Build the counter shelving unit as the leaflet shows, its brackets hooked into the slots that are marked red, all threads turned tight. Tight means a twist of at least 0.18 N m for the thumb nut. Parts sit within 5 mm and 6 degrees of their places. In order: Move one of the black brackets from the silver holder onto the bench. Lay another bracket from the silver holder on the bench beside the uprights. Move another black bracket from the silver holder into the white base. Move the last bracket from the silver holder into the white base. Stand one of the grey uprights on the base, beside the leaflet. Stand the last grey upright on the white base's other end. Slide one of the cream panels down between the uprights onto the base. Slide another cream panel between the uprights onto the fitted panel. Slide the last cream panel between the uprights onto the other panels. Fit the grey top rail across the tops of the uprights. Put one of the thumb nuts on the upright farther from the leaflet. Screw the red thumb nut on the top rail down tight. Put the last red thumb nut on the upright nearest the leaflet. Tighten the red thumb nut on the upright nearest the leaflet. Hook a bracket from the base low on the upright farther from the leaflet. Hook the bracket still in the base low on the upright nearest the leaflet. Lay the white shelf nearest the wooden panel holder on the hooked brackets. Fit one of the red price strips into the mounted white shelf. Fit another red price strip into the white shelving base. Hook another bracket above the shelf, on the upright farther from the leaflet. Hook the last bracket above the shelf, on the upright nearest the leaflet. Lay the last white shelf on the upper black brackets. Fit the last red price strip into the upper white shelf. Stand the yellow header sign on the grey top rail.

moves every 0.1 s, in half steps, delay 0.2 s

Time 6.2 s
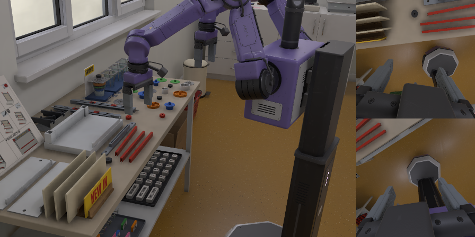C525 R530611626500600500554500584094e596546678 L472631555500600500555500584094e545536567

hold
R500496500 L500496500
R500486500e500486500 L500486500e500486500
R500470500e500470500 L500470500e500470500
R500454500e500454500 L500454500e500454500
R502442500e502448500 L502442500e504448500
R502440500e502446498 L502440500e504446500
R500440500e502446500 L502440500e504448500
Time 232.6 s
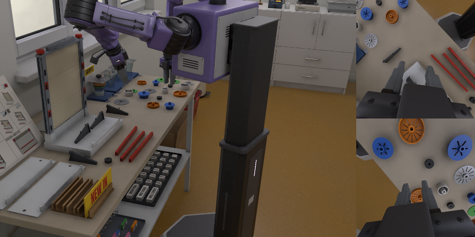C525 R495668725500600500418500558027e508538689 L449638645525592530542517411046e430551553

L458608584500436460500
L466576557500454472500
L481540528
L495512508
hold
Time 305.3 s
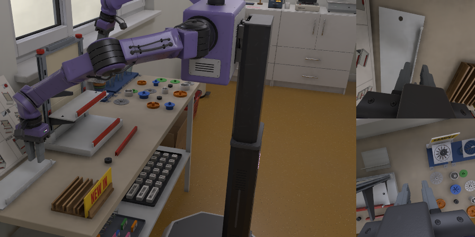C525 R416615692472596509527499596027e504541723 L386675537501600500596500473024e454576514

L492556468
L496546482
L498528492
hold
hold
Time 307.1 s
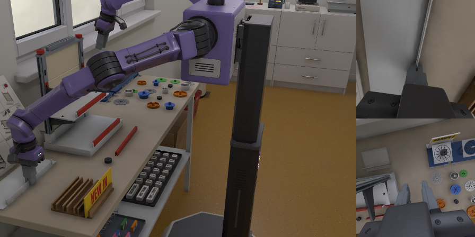C525 R416615691472596509527499596027e504541723 L384689528500600501596500473002e452586519

L502468500
L502432500e514456464
L512394502e528436440
L530372500
L540364500
L544362500
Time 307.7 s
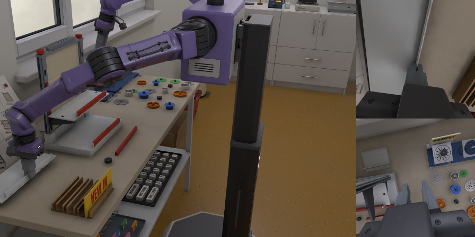C525 R416615691472596509527499596027e504541723 L385680527501600500596499472002e454580514

L544364502
L544364502
L544366502
L544366502
L546374510e548496466
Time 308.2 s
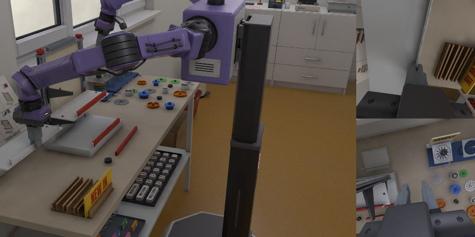C525 R416615691472596509527499596027e504541723 L394651527500600500596500473002e467566499

L546384518
L546398534
L544412548
L544428566
L544444580
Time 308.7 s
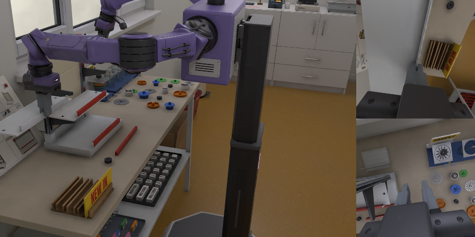C525 R416615691472596509527499596027e504541723 L403625530500600500596500473002e478564491

L547460596
L547474610
L547486622
L547494630
L547500634e448464548
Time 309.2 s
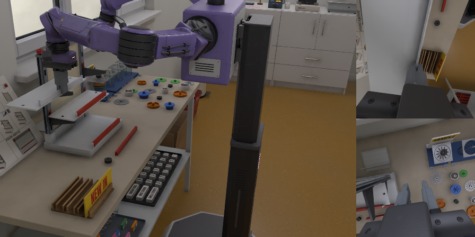C525 R416615691472596509527499596027e504541723 L413613547500600500596500473002e476560492

L545502634
L541504636
L535506636
L531508638e439466592
L527510640e441472602
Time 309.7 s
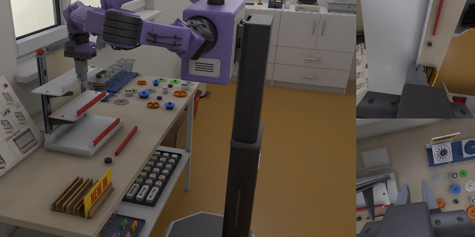C525 R416615691472596509527499596027e504541723 L423613576500600500596499473002e465552504

L527512640e445478610
L525510634502502502500e453482610
L519506594e470490578
L510502550e486496540
Le498498508
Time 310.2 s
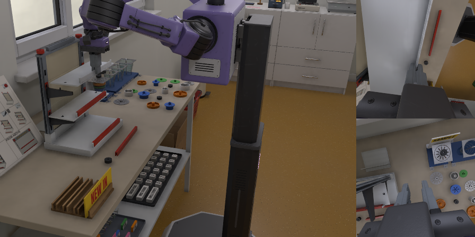C525 R416615691472596509527499596027e504541723 L429616605501600499596499472002e452545527

hold
hold
hold
hold
L498496502
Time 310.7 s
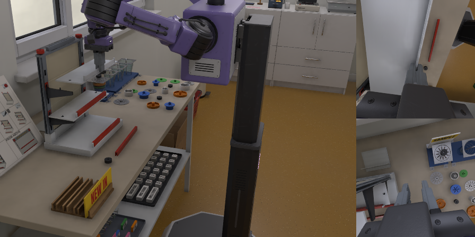C525 R416615691472596509527499596027e504541723 L430617611500600500596500472002e450544532

hold
hold
hold
hold
hold
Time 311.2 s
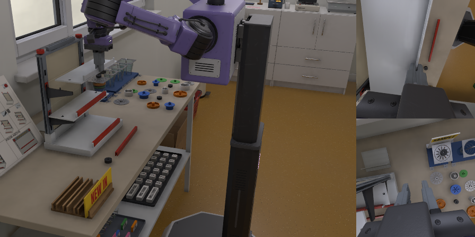C525 R416615691472596509527499596027e504541723 L430616612500600500596500472002e450544532

L482504506
L464512508502500502500
L452518510
L454518510
L466516508
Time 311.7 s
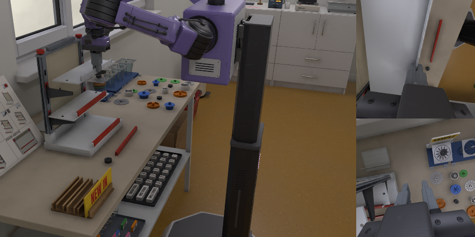C525 R416615691472596509527499596027e504541723 L426618613500600501596500472002e450545533

L478516506
L490520504
L496524500
L500526500e494518502
L500522500
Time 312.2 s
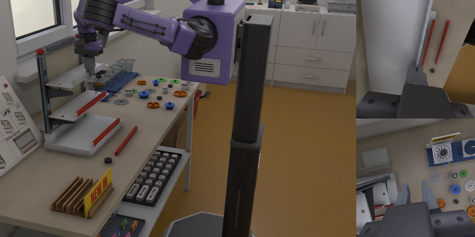C525 R416615691472596509527499596027e504541723 L420622614500600501596501472002e448548536

L500512500
hold
hold
L502500500
hold
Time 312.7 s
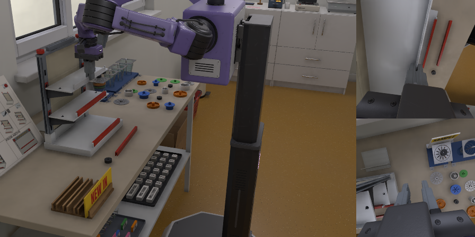C525 R416615691472596509527499596027e504541723 L420626614499600501596501472002e447550537

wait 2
L500500500500500498524
L500498500
hold
L500492500
L500472500
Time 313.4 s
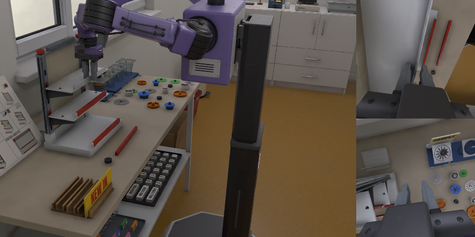C525 R416615691472596509527499596027e504541723 L420626614500600501596501472027e447550537

L506452498
L536446494
L570458490e518472472
L592494497e512484480
L594532507e500502498
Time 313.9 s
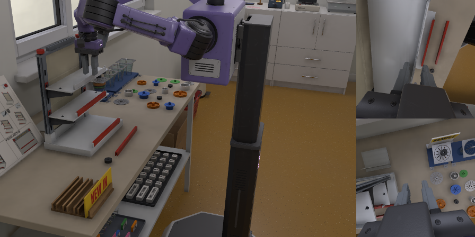C525 R416615692472596509527499596027e504541723 L421620614500600501596501472026e448547536

L582570515
L568594516498498498500
L558606516500496498500
L554608514500494500500e478542534
L552608512e478548536
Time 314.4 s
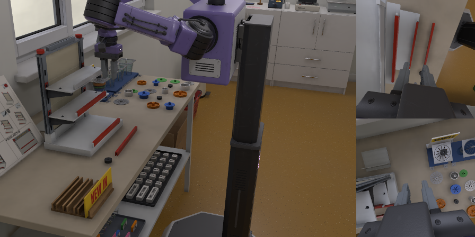C525 R416615691472596509527499596027e504541723 L439627615500600501596501472026e449547535

L548610510500496500500e478556538
L546612512e482554546
L542614512500496500500e484560548
L540614512e486562546
L538606510e490562542
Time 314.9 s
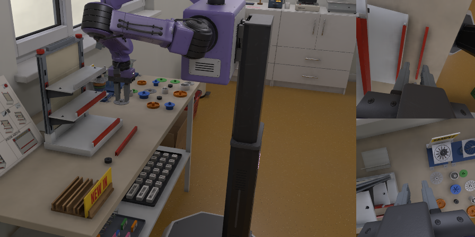C525 R416615691472596509527499596027e504541723 L450651618500600500597500475026e444557544

L528574506500498500500e494546528
L514536502
hold
hold
L500500500
